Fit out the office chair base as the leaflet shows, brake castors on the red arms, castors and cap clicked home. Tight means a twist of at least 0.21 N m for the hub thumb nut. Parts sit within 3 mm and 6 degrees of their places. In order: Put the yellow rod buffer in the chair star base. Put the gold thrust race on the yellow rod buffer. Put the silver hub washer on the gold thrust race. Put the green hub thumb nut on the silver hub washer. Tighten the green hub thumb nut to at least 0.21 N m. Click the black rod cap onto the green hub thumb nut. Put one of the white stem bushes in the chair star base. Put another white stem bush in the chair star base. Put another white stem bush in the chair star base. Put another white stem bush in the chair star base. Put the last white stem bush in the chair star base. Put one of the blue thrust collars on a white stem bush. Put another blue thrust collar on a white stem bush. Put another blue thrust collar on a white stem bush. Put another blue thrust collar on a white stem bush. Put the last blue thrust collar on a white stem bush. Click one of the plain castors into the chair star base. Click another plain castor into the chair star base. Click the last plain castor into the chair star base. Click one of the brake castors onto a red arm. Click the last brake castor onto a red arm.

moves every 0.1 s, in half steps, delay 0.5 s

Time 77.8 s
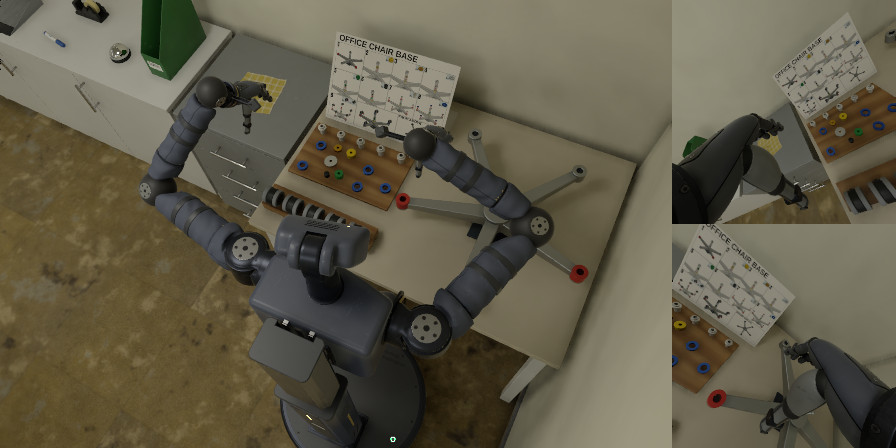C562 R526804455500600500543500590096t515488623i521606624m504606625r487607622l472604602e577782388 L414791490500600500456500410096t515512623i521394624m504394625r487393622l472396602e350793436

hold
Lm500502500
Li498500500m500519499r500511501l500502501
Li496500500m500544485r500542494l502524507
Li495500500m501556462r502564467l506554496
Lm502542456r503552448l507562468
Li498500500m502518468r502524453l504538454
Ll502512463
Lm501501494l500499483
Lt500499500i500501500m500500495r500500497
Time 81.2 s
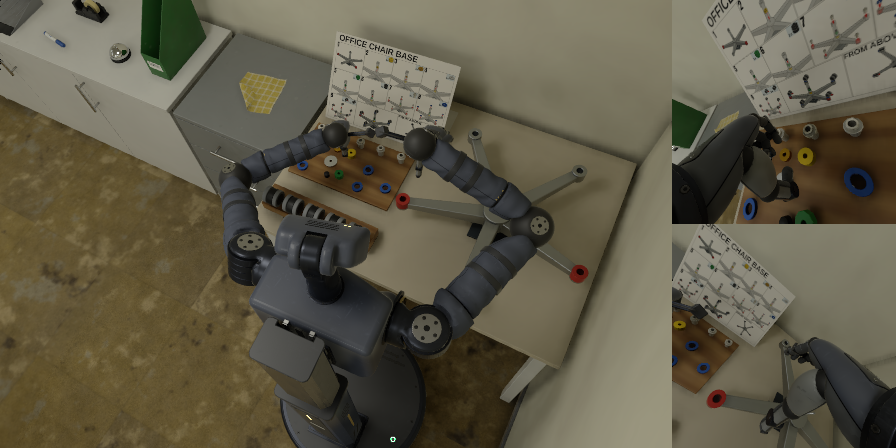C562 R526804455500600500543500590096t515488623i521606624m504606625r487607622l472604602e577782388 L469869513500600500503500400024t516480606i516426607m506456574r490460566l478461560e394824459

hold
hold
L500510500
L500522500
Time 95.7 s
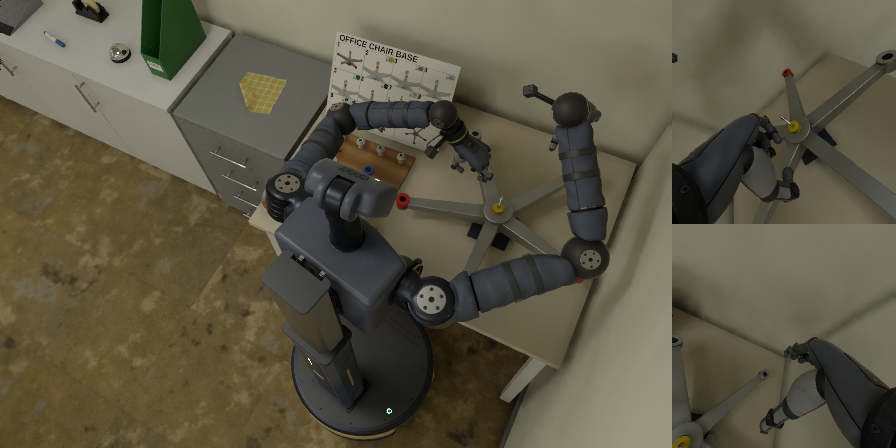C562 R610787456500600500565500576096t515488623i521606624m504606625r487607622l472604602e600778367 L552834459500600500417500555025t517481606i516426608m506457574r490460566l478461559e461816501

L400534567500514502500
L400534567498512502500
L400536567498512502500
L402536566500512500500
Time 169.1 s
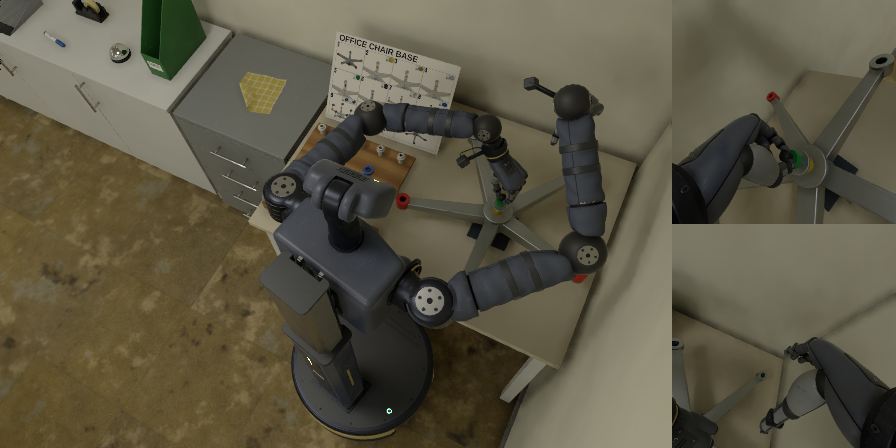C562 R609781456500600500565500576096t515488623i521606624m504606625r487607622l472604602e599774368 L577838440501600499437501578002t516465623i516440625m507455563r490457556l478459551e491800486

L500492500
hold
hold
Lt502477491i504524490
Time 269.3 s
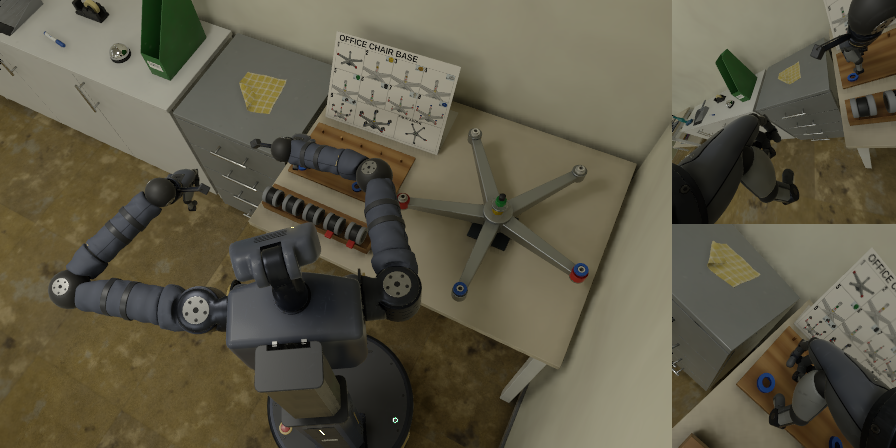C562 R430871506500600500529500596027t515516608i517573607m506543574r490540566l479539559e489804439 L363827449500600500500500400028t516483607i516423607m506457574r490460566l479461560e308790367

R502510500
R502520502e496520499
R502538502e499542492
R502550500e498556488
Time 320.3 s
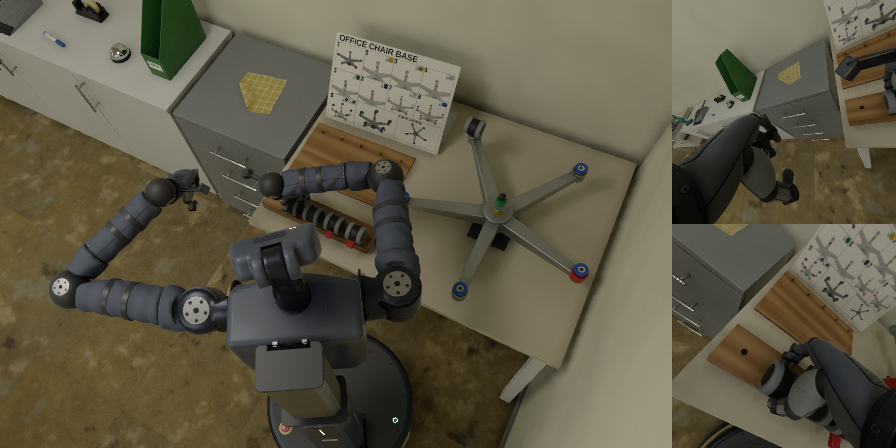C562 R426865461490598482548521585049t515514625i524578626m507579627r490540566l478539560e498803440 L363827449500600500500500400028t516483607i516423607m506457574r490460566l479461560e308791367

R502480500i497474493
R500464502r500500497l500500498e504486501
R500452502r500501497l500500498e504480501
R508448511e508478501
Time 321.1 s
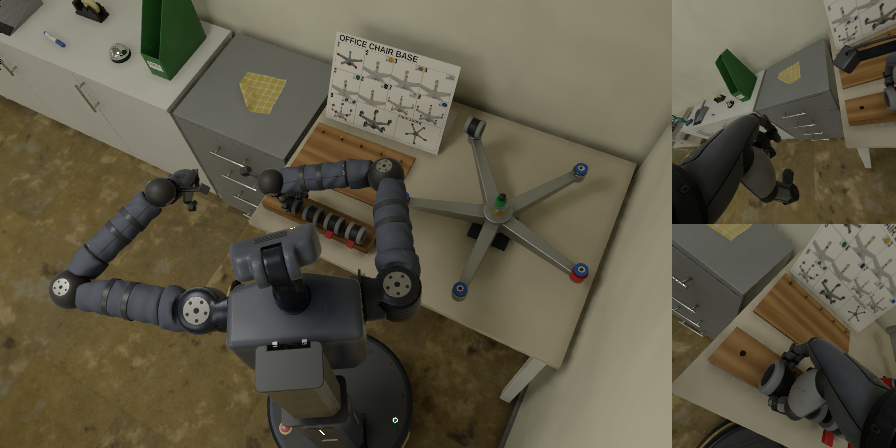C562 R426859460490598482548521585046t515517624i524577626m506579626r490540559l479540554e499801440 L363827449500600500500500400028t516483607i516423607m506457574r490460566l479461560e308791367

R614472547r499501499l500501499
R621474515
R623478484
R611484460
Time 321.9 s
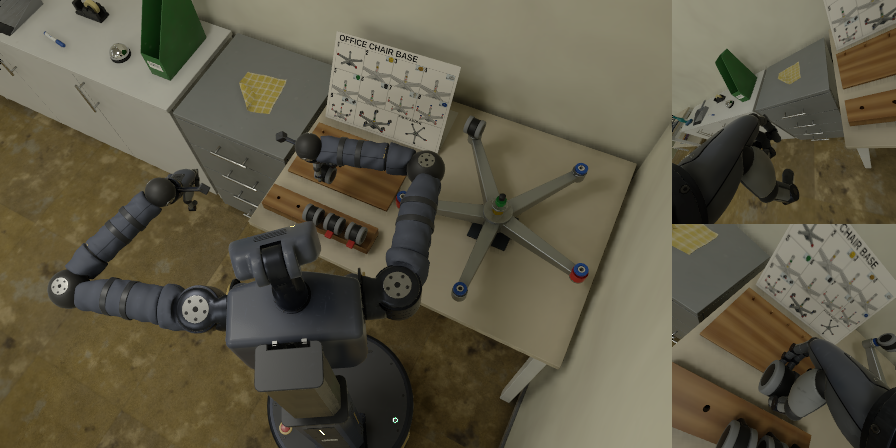C562 R460844474490598482548521585046t515517624i524577626m506579626r490542556l478541551e530792435 L363827449500600500500500400028t516483607i516423607m506457574r490460566l479461560e308790367

R504504491
hold
hold
hold
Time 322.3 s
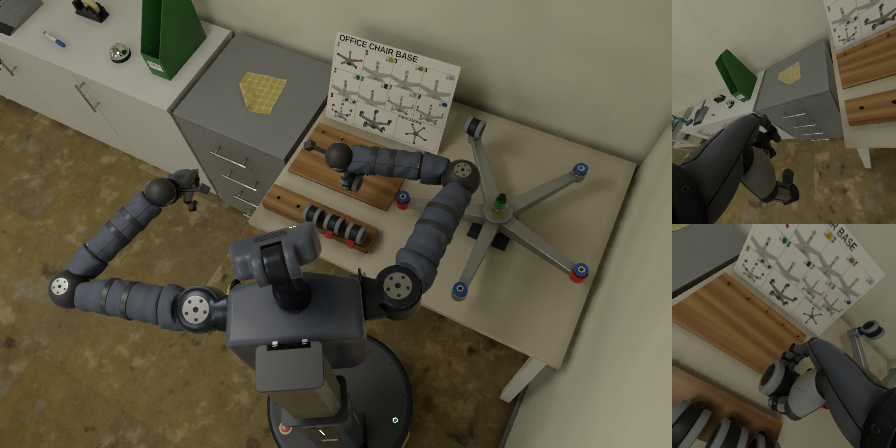C562 R475844463490598482548520585046t515517624i524577626m506579626r490542556l478541551e545792428 L364827449500600500500500400028t516483607i516423607m506457574r490460566l479461560e308790367

B503500504
B513500516
R500500502 B526501533
R497502507 L497504505 B538502550
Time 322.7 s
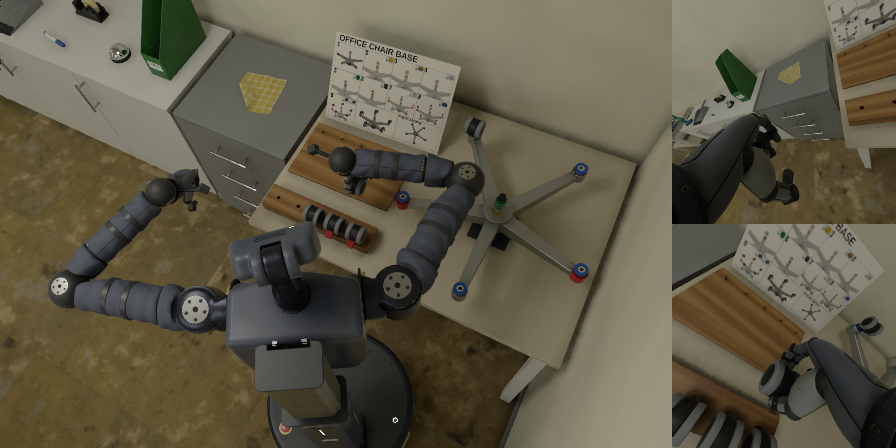C562 R476844463490598482548521585046t515517624i524577626m506579626r490542556l478541551e546792427 L363827449500600500500500400028t516483607i516423607m506457574r490460566l479461560e308790367

B548503561
R494500503 L494502503 B554503566
R496500501500498500500t506548480r500501500 B555503568
L498500498 B552503565
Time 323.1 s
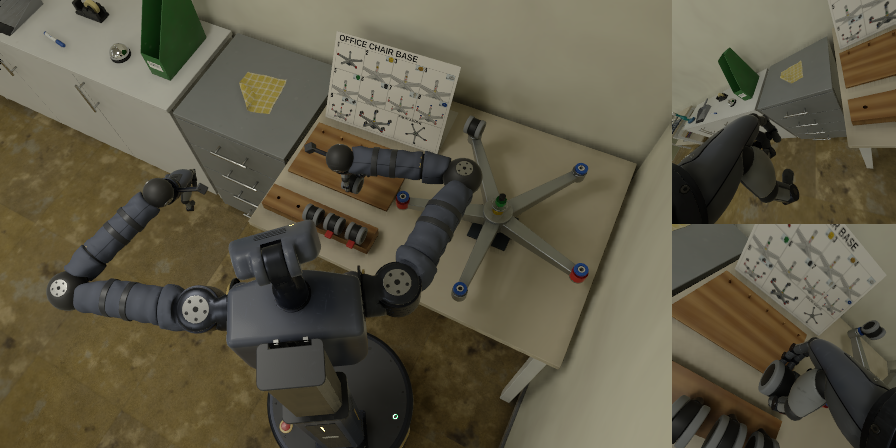C562 R470844468490598482544520587046t515517624i524577626m506579626r490542556l478541551e542792437 L359826450500600500505500400028t516483607i516423607m506457574r490460566l479461560e306790366

B545503558
L501500496 B536502545
R503496495 B523501529
L506496497 B510501511
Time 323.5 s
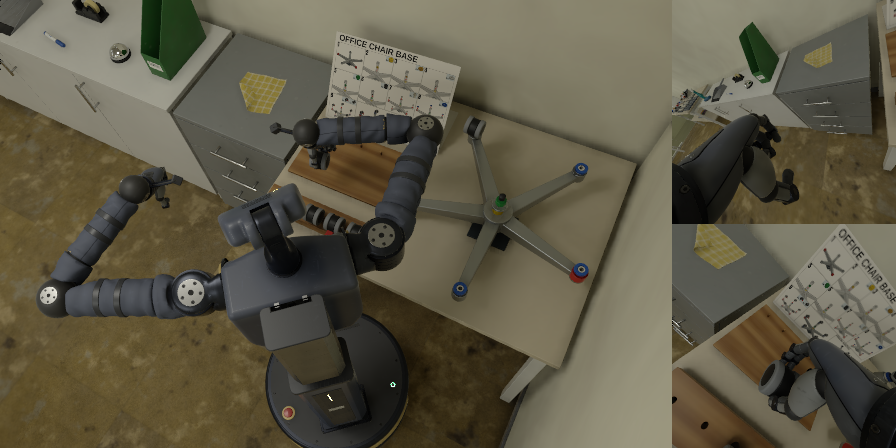C562 R441844493494598480526521594046t515517624i524577626m506579626r490542556l478541551e518792475 L335827453500600500524500403028t516483607i516423607m506457574r490460566l479461560e300790360

R509496496 L508494499 B501500495
B499500479
B499500465
R501500504500502500500 L501502504 B500500453
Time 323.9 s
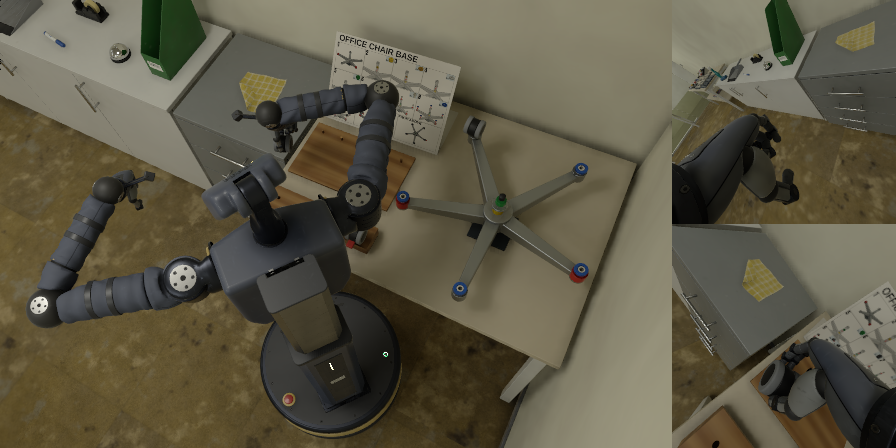C562 R417845507498598479513521597046t515517624i524577626m506579626r490543556l478541551e496792499 L317827453501600499537499407028t516483607i516423607m506457574r490460566l479461560e297790355

L501502506 B500500442
B501500433
R504498497 B500500428
B500501425
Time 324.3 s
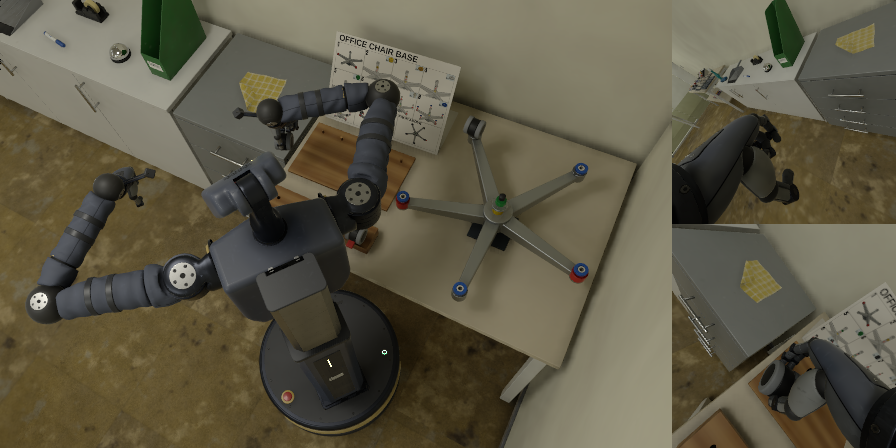C562 R426844507496598480519521596046t515517624i524577626m506579626r490543556l478541551e503792496 L323827460500600500531500405028t516483607i516423607m506457574r490460566l479461560e296790362

L502500500 B500500425
B500500427
R500500500 B500501433
B500501442
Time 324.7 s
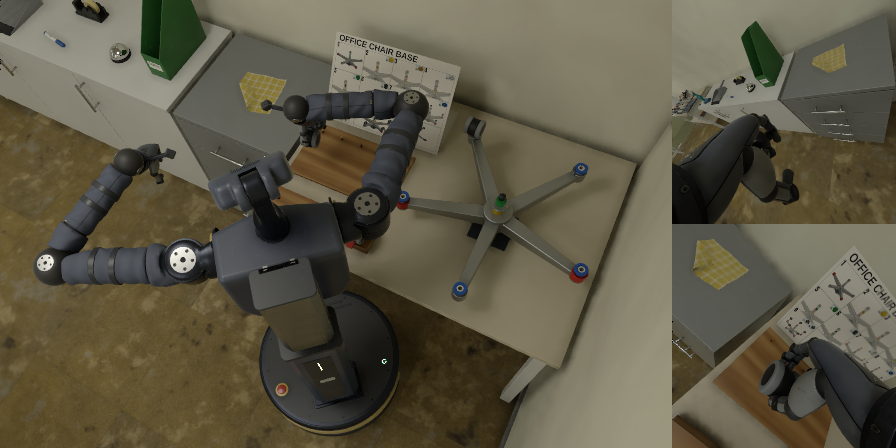C562 R449844507492598481536521591046t515517624i524577626m506579626r490543556l478541551e523792482 L339827479500600500514500401028t516483607i516423607m506457574r490460566l479461560e295789390

L498498498 B500501453
L496500499 B500501465
L496500499 B500501479
R496498501
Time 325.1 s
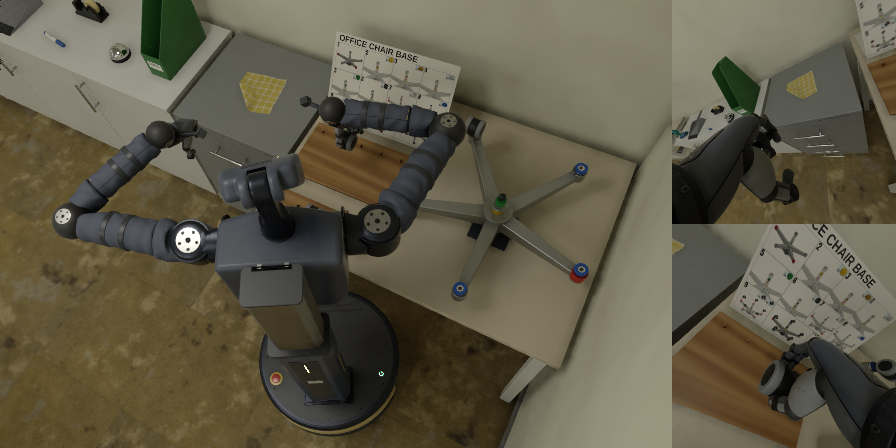C562 R476844502488598483555521581046t515517624i524577626m506579626r490543556l478541551e543792460 L363827497500600499492499400028t516483607i516423607m506457574r490460566l479461560e301789420

L496500499
hold
Rt507548480i496473492
hold
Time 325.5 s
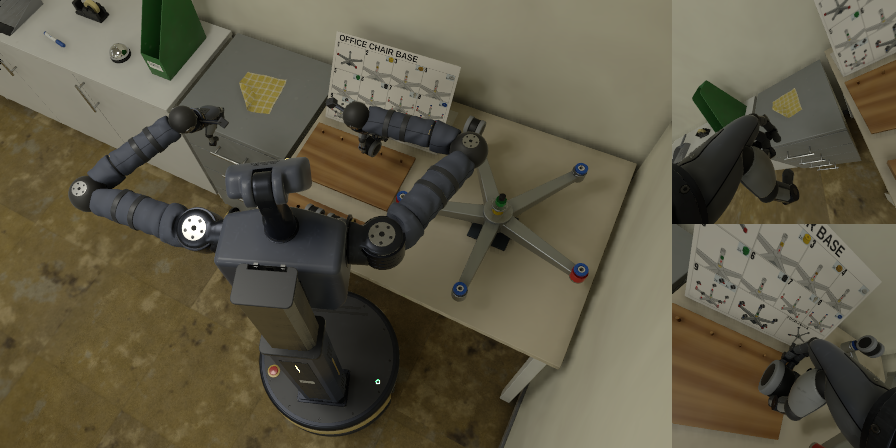C562 R489844496487598484563521575046t515517624i524577626m506579626r490543556l478541551e552792448 L376827504500600500481500402028t516483607i516423607m506457574r490460566l479461560e306789434

hold
hold
R508490499500502500500 B500500500
R519480494
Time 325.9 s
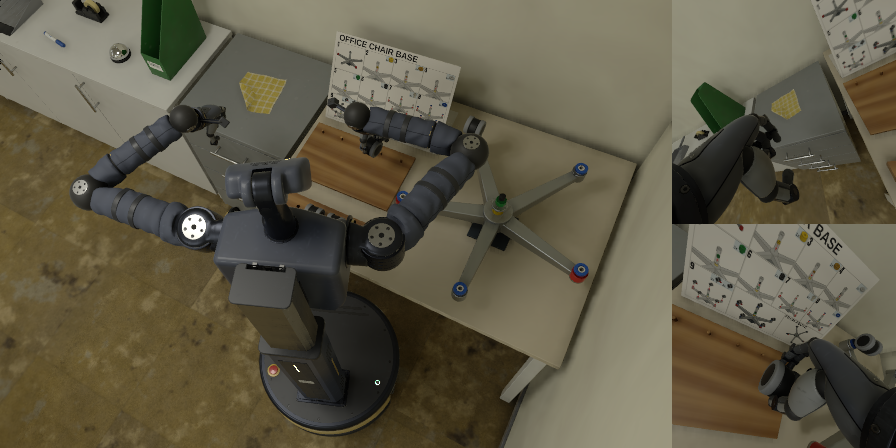C562 R489844496487598484563521575046t515517624i524577626m506579626r490543556l478541551e551792448 L376827504500600500481500402028t516483607i516423607m506457574r490460566l479461560e306790434

R541468491500506500500
R567462486500510500500
R592462479500512500500
R609464474498512500500t504548480i498473493m500474491
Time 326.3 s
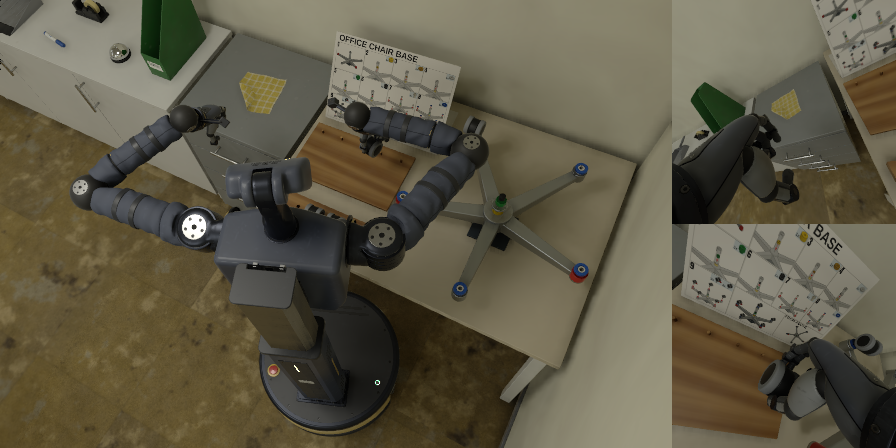C562 R489844496487598484564521574046t517517625i523577625m506578626r490543556l478541551e552792448 L376827504500600500482500402028t516483607i516423607m506457574r490460566l479461560e306790434

R617468475498514500500
R619474475500514500500
R619478475500514500500
R619480475500514500500
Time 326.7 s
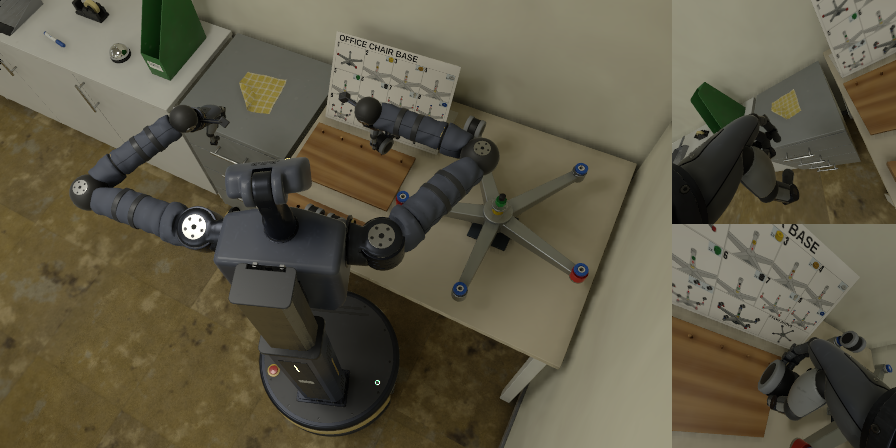C562 R502837493486598485568521570046t517517625i523577625m505578626r490543556l478541551e560790439 L376827504500600500482500402028t516483607i516423607m506457574r490460566l479461560e306790434

R619482475500514500500t503548480
R619484473500514500500
R619486473498514500500
R621486474498514500500
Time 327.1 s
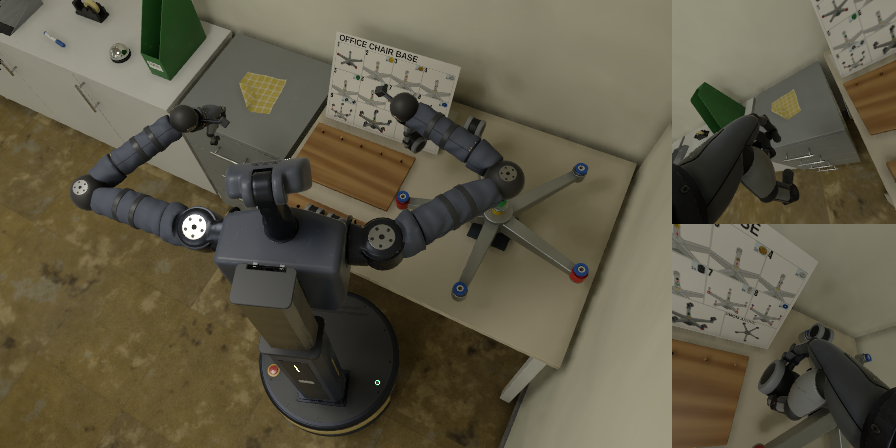C562 R527831488483598486575521563046t517517625i524577626m506579626r490543556l478541551e571790419 L376827504500600500481500402028t516483607i516423607m506457574r490460566l479461560e306790434

R621488474500514500500
R619490475500514498500
R619492475500514498500
R619492475500514500500
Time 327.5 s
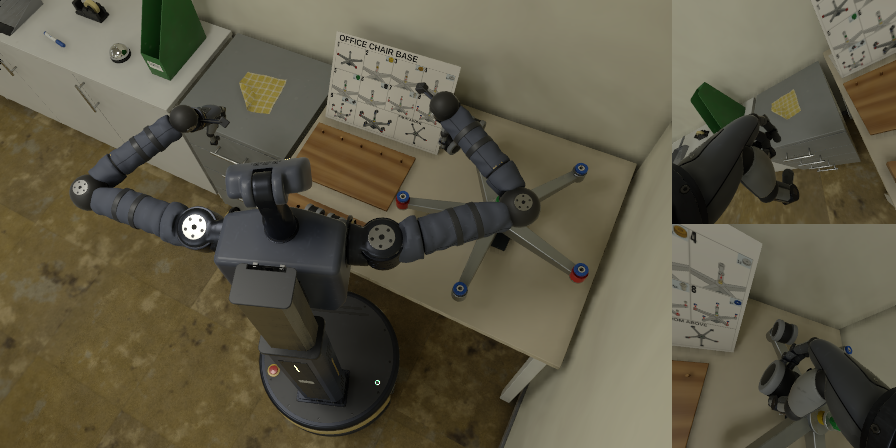C562 R553827482481597488581522555046t515517624i524577626m506579626r490543556l478541551e576791402 L376827504500600500482500402028t516483607i516423607m506457574r490460566l479461560e306790434

R621492472500514500500
R621494472500514500500
R619496475500514500500
R619498475500514498500
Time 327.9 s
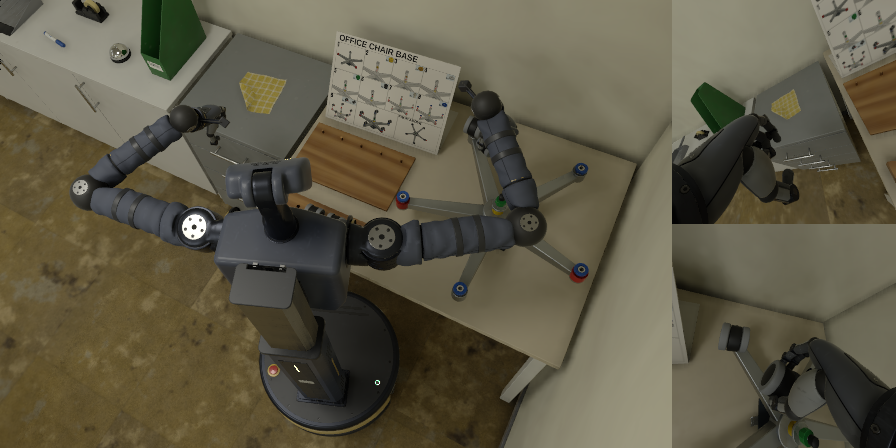C562 R582825476480597489586523545046t515517624i524577626m506579626r490543556l478541551e577793392 L376827504500600500482500402028t516483607i516423607m506457574r490460566l479461560e306790434

R619502475500514498500
R615506475500514500500e498490523 Le502500500
R604512479500512500500
R584516483502510498500
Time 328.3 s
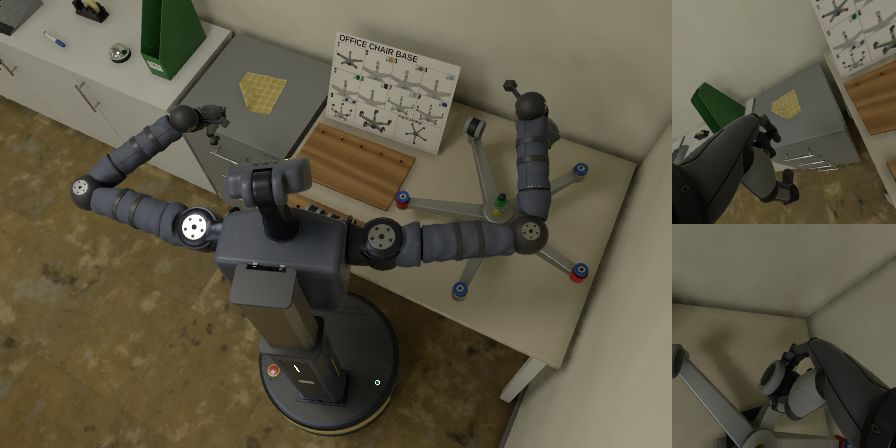C562 R604824470478597491590524537046t515517624i524577626m506579626r490543556l478541551e577793389 L376827504500600500482500402028t516483607i516423607m506457574r490460566l479461560e306790434

R557520490500508498500
R531516494
R512508500500502498500
hold
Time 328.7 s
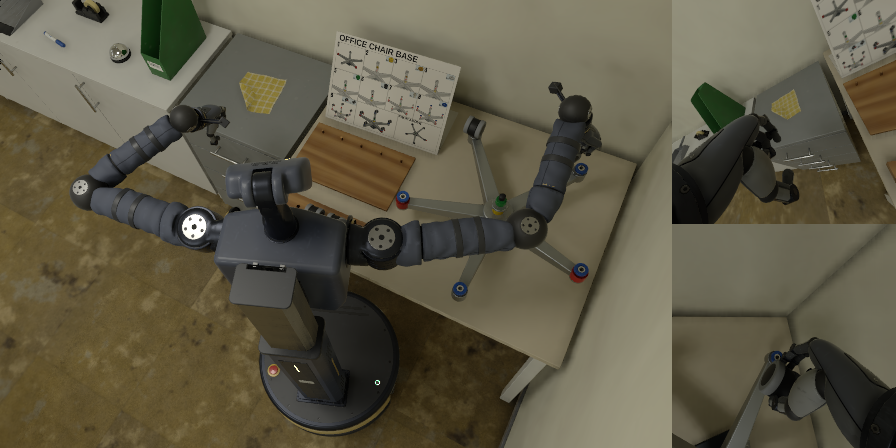C562 R629826465476597493593525528046t515517624i524577626m506579626r490543556l478541551e577791394 L376827504500600500482500402028t516483607i516423607m506457574r490460566l479461560e306790434

hold
hold
R497504509500500498500
R495510517498500498500
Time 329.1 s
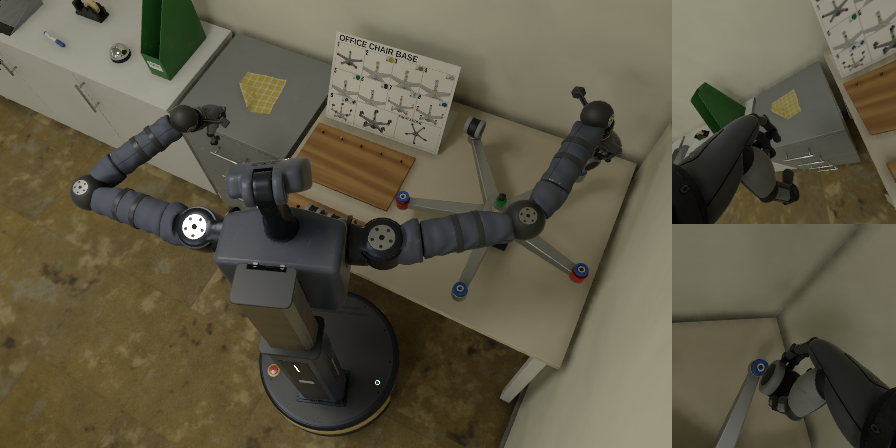C562 R637829463476597494594525524046t515517624i524577626m506579626r490543556l478541551e576792398 L376827504500600500482500402028t516483607i516423607m506457574r490460566l479461560e306790434

R492514526496500499500
R493516528496500499500
R495518519
R499518506
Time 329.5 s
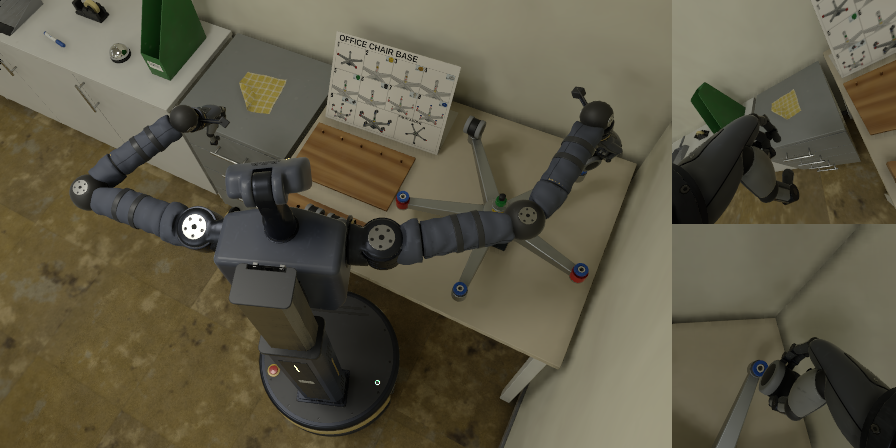C562 R637830464477597494594524524046t515517624i524577626m506579626r490543556l478541551e576792398 L376827504500600500482500402028t516483607i516423607m506457574r490460566l479461560e306790434

R500514500
R500508500
R498504500
hold
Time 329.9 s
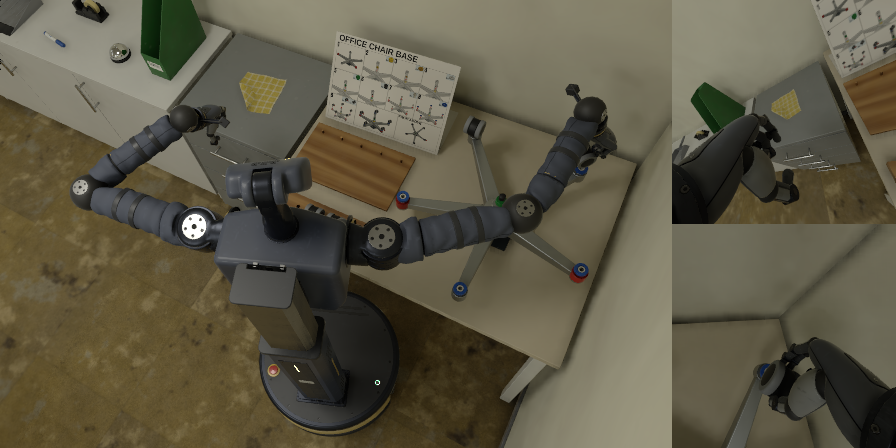C562 R636833469478597491594524524046t515517624i524577626m506579626r490543556l478541551e575792403 L376827504500600500482500402028t516483607i516423607m506457574r490460566l479461560e306790434

hold
hold
R500508500
R500518500
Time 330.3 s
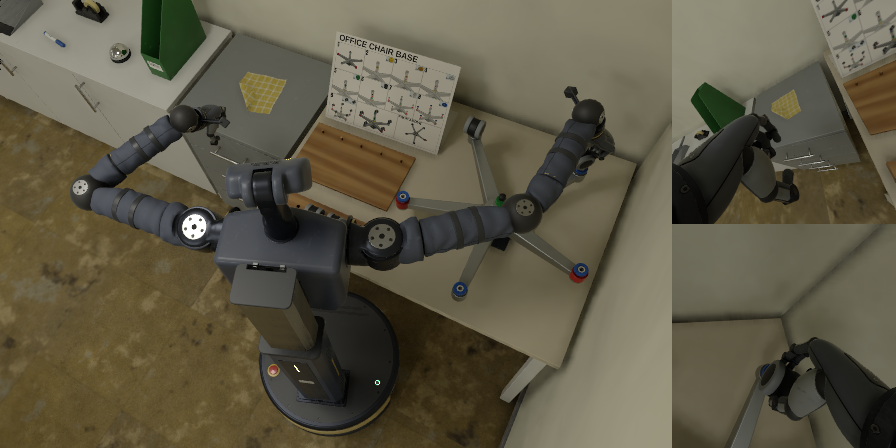C562 R636836469478597491594524524046t515517624i524577626m506579626r490543556l478541551e576793403 L376827504500600500482500402028t516483607i516423607m506457574r490460566l479461560e306790434

R500524500
R500526500
R498524500
R498520500
R498524500
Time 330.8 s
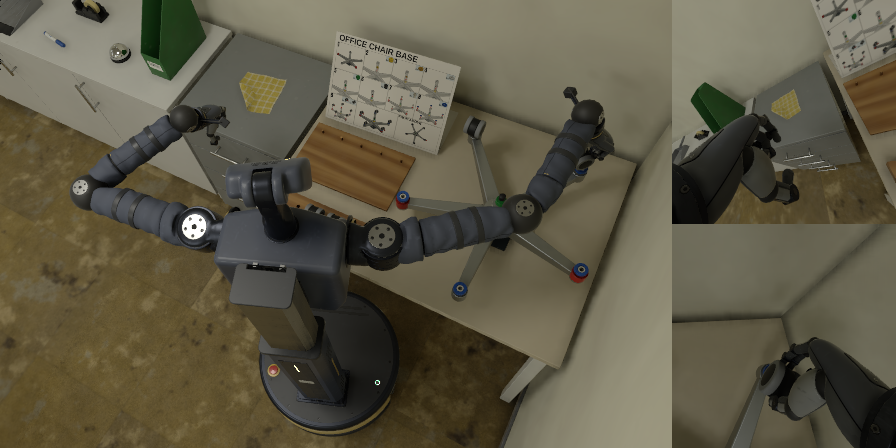C562 R636837469478597491594523524046t515517624i524577626m506579626r490543556l478541551e576793402 L376827504500600500482500402028t516483607i516423607m506457574r490460566l479461560e306790434

R500532500
R500536500
R500540500
R500538500
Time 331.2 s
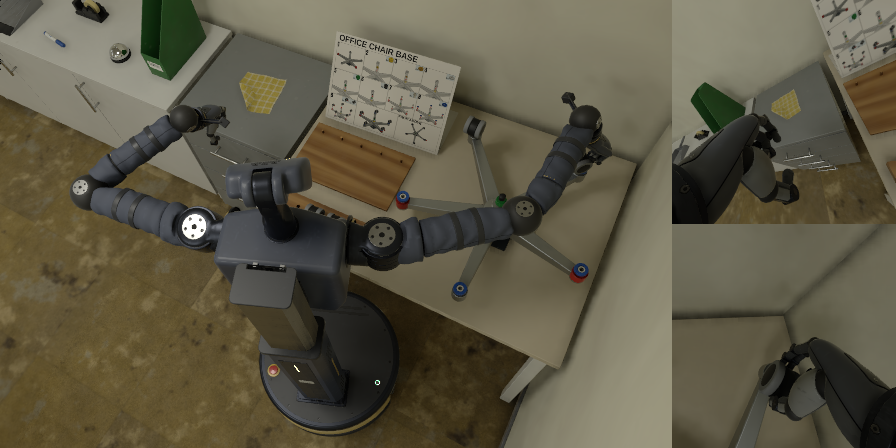C562 R636841469478597492594523524046t514517624i524577626m506579626r490543556l478541551e576794402 L376827504500600500481500402028t516483607i516423607m506457574r490460566l479461560e306790434

hold
hold
R500526500
R500514500
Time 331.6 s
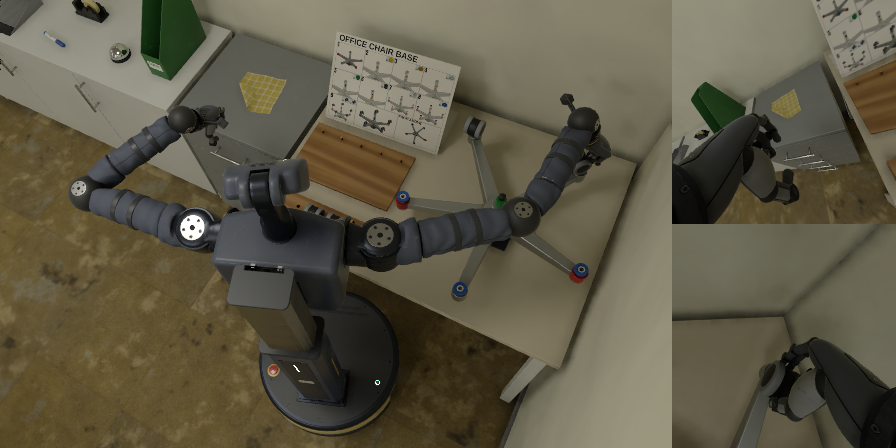C562 R636842469479598493595522524046t514516624i524576625m505578625r490543556l478541551e576795402 L375827504500600500481500402028t516483607i516423607m506457574r490460566l479461560e306790434

R500504500
R500494500
R498492500
hold
Rt506548481i498474493m500473490
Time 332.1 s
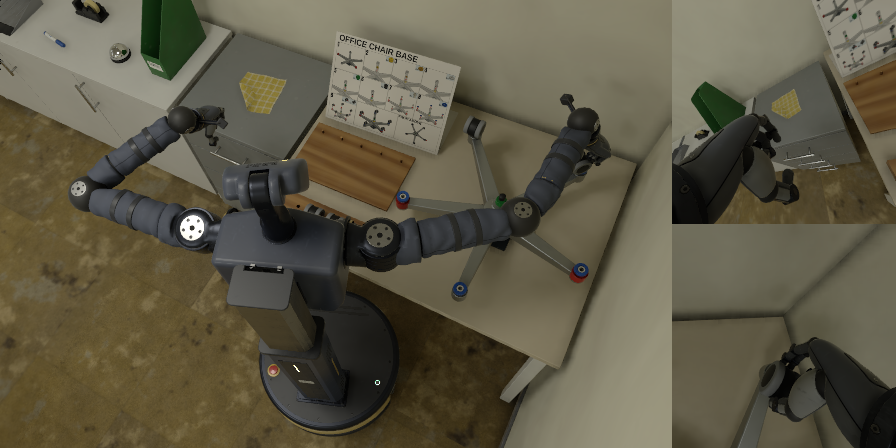C562 R636842469479598493595522524046t514516624i524576625m505578625r490543556l478541551e576795402 L375827504500600500482500402028t516483607i516423607m506457574r490460566l479461560e306790434

hold
Rt504537488i498480495m500479493
Rt501513498i499493499m500493498
Rt500499500i499501500m500501500
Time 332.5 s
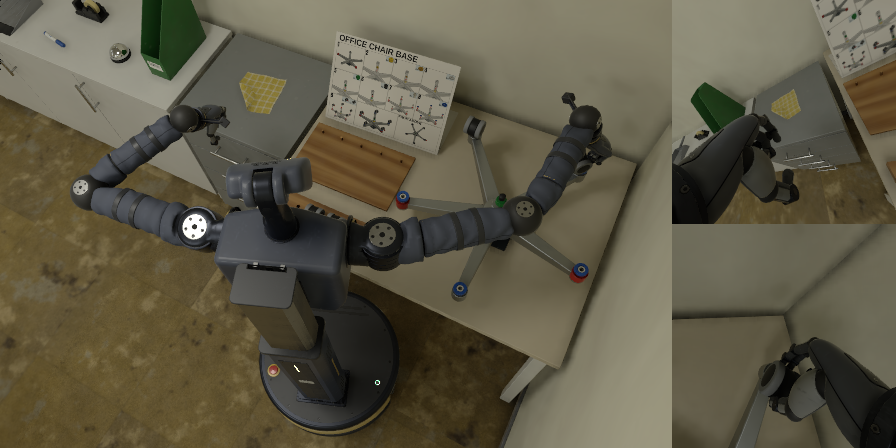C562 R636841469478597491594524523046t514517624i524577626m505578626r490543556l478541551e576794402 L376827504500600500482500402028t516483607i516423607m506457574r490460566l479461560e306790434

Rt500498500i499502500m500502500
Rt500497500i500503500m500503500
Rt500496500i500503500m500503500
Rt501491500i500509500m500509500r500499502l500499503
R500500500t501494500i500507500m500508499r500498506
Rt501497500i500503500m500503499r500499504l501498506
Ri500498499m500497499r500499503l500499503
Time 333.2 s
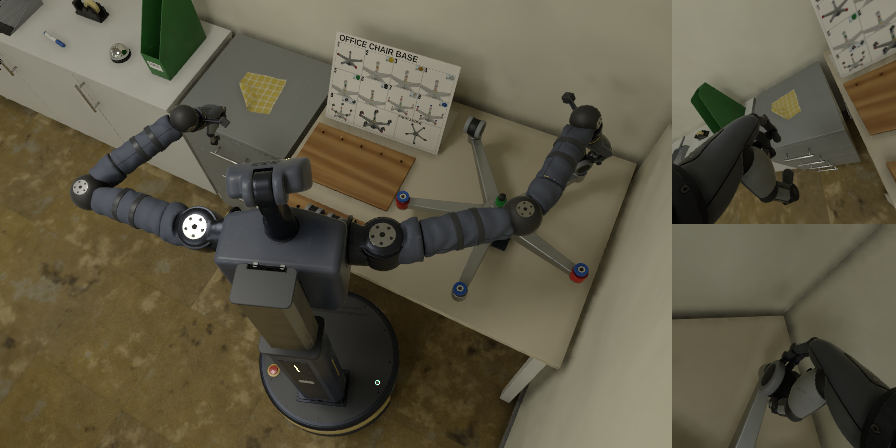C562 R636841469478597491594524524052t514514624i524580626m506582626r490543556l478541551e576794402 L376827504500600500482500402028t516483607i516423607m506457574r490460566l479461560e306790434

Rt500501500i500497500m500495500r500500502
Rl500500502
Rr500500502
Rr500500502
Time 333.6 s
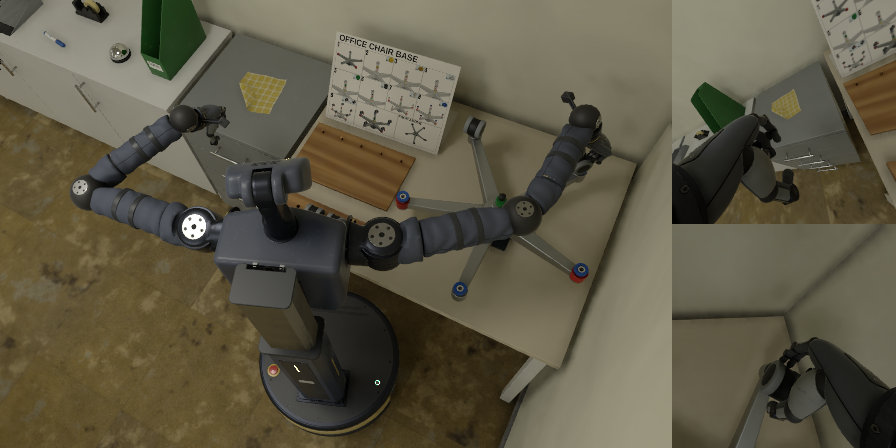C562 R636840469478597491594524524066t515507624i524587626m506590626r490541560l478540553e576794402 L376827504500600500482500402028t516483607i516423607m506457574r490460566l479461560e306790434

Rr500500502l501500502
Rr500500502
R500498500
R500488500r500499501
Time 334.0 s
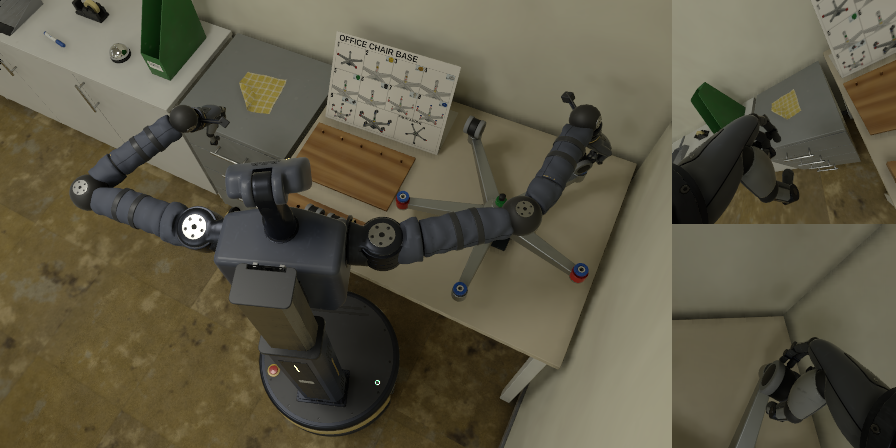C562 R636840469478597491594524524061t515508624i524585626m506585625r490541563l478539557e576794402 L376827504500600500482500402028t516483607i516423607m506457574r490460566l479461560e306790434

R500476500r500499501
R500456500
R496440501500498500500
R480432502500492500500
R460436505500482500500
R430444508500472500500
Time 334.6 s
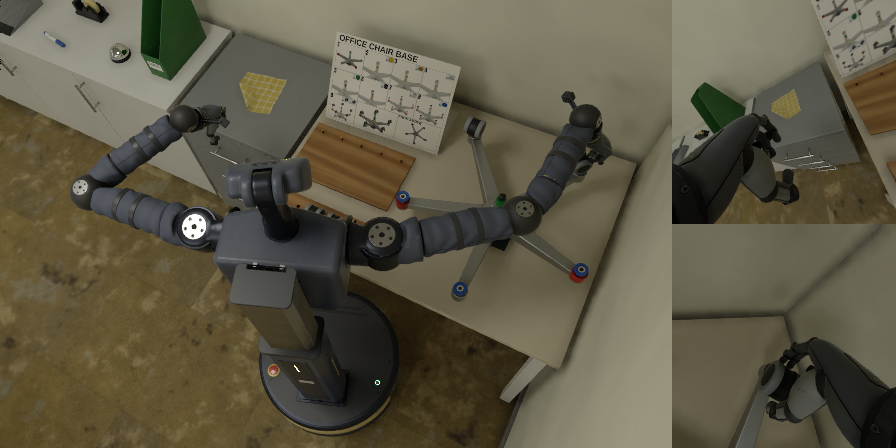C562 R636839469478597491594524524061t515508624i524584626m506585625r490540565l479539559e576793402 L376827504500600500482500402028t516483607i516423607m506457574r490460566l479461560e306790434

R402452511500464500500
R388458512498460500500
R384464513498458500500
R384468513500458502500
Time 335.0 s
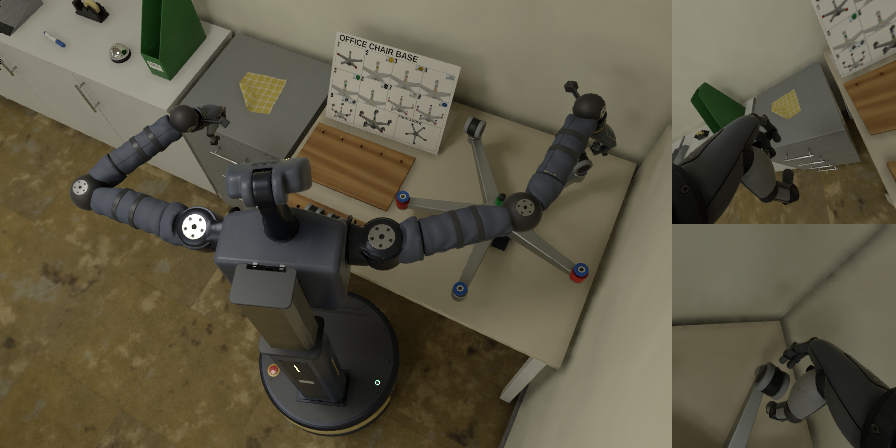C562 R633827469478597491593523528061t515508624i524584626m506585625r490540566l479539559e576791401 L376827504500600500482500402028t516483607i516423607m506457574r490460566l479461560e306790434

R383470515500458502500
R382474513500458502500e497490496
R382478513498458502500
R397482512498462502500
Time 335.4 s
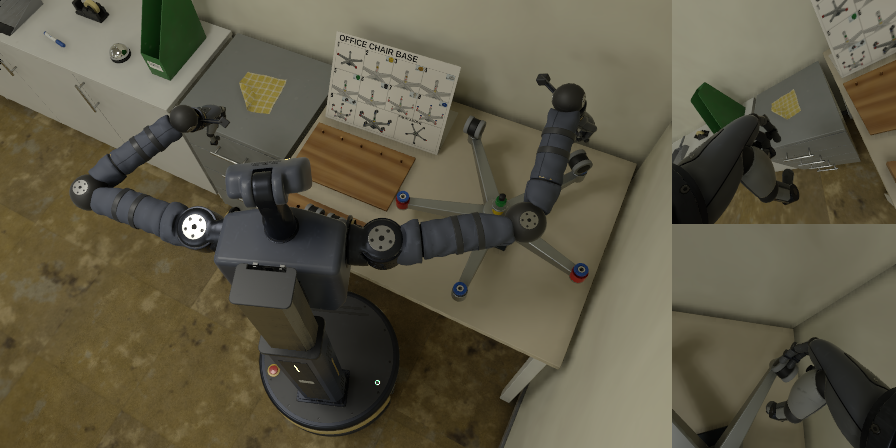C562 R613817471483597485583523551061t515508624i524584626m506585625r490540566l479539559e576791394 L376827504500600500482500402028t516483607i516423607m506457574r490460566l479461560e306790434

R413490512500470502500
R440500507500480502500
R464506504500486502500
R484506503
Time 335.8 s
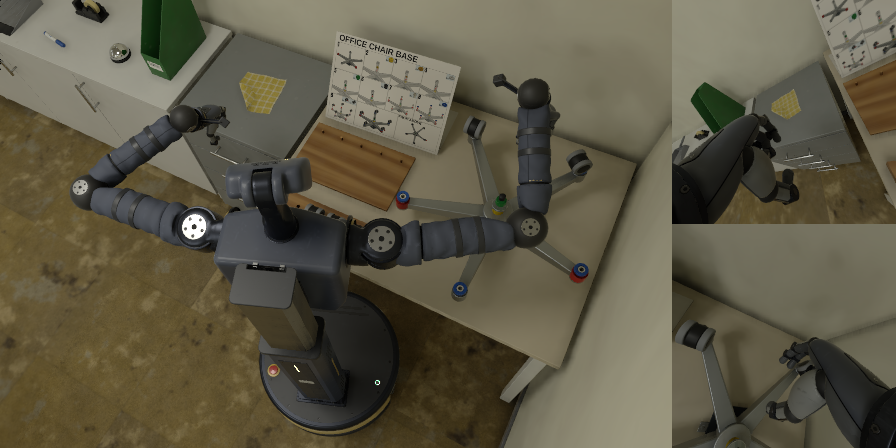C562 R589811474488597481564523574061t515508624i524584626m506585625r490540566l479539559e577790392 L376827504500600500482500402028t516483607i516423607m506457574r490460566l479461560e306790434

R494502501
hold
hold
R500500500 B503500495
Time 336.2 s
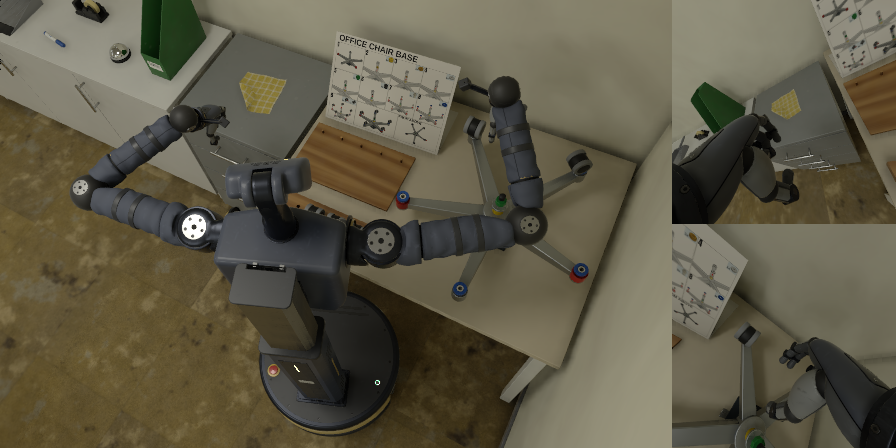C562 R573809476492597478548523585061t515508624i524584626m506585625r490540566l479539559e576789394 L376827504500600500482500402028t516483607i516423607m506457574r490460566l479461560e306790434

B510500482
B518499467
R505504503 L505502505 B522499461
B517499470
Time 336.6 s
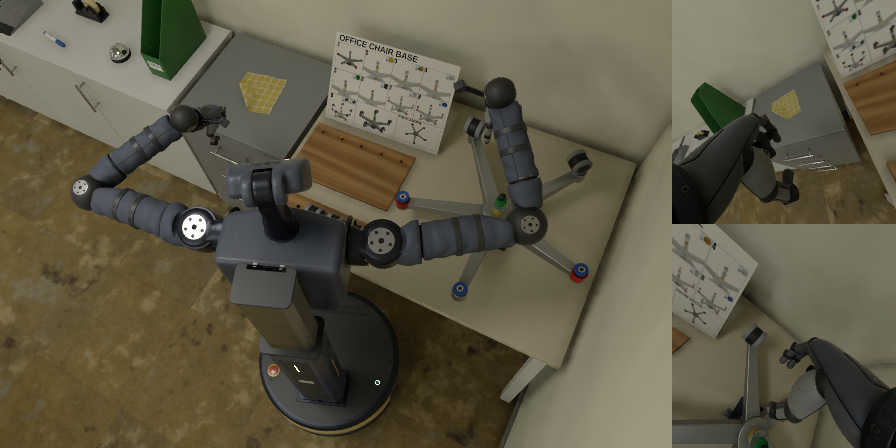C562 R571809476492597478546523585061t515508624i524584626m506585625r490540566l479539559e576790394 L376827504500600500482500402028t516483607i516423607m506457574r490460566l479461560e306790434

B507500485
R495494495 L493496493 B495500488
B484500477
R497496492 L499498494 B475501460
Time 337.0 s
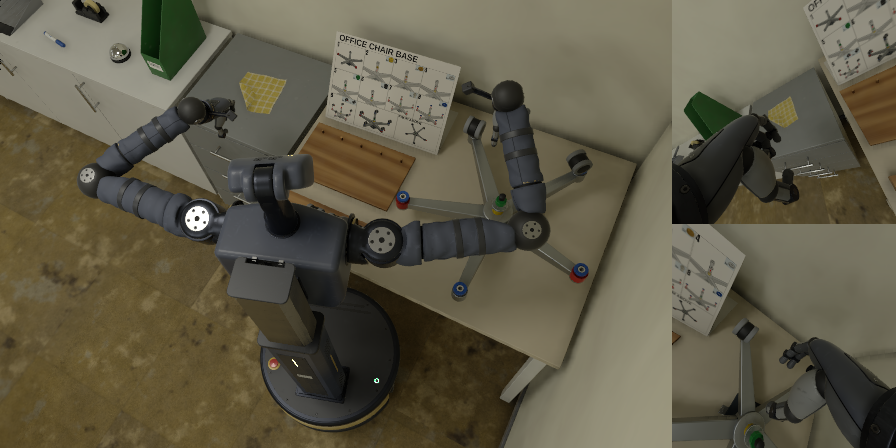C562 R580809471490597479553523582061t515508624i524584626m506585625r490540566l479539559e578790389 L387827515500600500474500403028t516483607i516423607m506457574r490460566l479461560e311790450

R505502493 B468501445
L508498497 B462502436
B458503430
R495496495500500500500 B457503427
